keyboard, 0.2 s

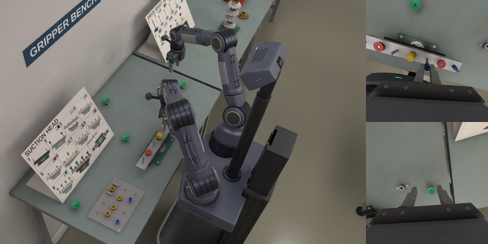R 121 1439 1533, 1 100 0, 57 -1 82, 52. L 82 1412 1140, 0 100 0, 23 0 97, 14. Base. Camera 1571, 9 77 63, 99 -12 0

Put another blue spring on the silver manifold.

L> a1 f4 s1 x5
